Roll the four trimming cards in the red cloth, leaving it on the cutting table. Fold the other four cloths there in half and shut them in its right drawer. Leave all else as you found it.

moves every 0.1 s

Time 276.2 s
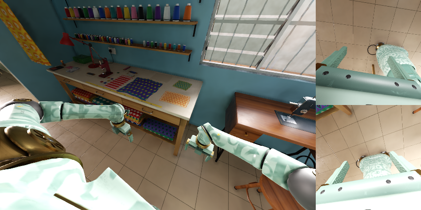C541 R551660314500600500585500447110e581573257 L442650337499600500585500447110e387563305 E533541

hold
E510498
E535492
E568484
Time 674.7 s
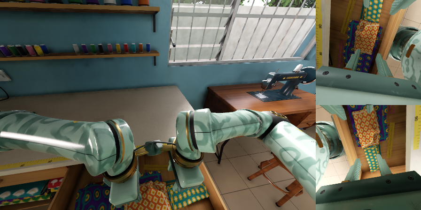C535 R508596279488599498480499598043e577562303 L481596275512599503520500402043e399544278 E490535

B499563501
B499561501
B499557502
B499551502
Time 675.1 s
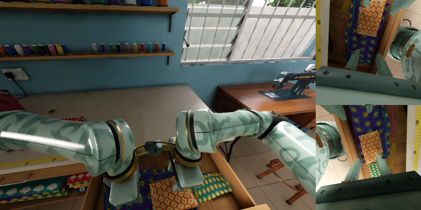C535 R508596279488599498481499598043e581562303 L481596275512599503520500402043e403544279 E490535

B499544501
B500537500
B500527501
B500518501
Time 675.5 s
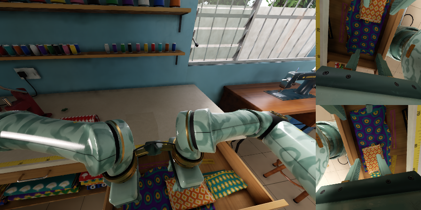C535 R508596279488599498481500598043e581562303 L482596275513599503520500402043e403544279 E490535

hold
hold
hold
hold
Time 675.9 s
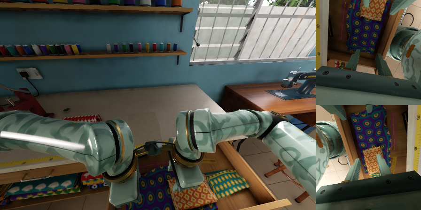C535 R508596279488599498481499598043e580562303 L481596275512599503520500402043e402544278 E490535

hold
hold
hold
R496498517 L495498517
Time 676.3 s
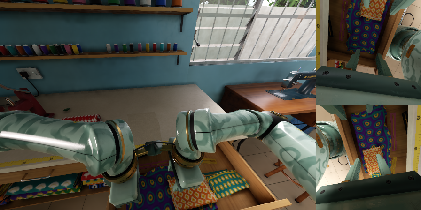C535 R508596279488599498481499598043e580562303 L481596275512599503520500402043e402544278 E490535

R491497535 L490497535
R489497542 L487497542
R489496542e492504502 L488496541
R489495541e489505502 L488496540
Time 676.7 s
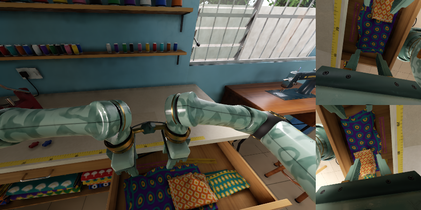C535 R504595294488599498481500598043e579563303 L477595289512599502520500402043e399545276 E490535

R489496542500501500500e488503502 L488496541501501500500
R489497542e486502503 L488496541
R489497541 L488497541
R489497541 L488497541
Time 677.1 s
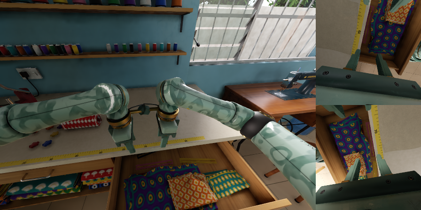C535 R499594314489599497481501598043e572563305 L471594309512599502519500402043e399547277 E490535

R489496541 L489497540
R490498538 L490498538
R491500535e479504502 L492500535
R492502533e478506501 L494502533
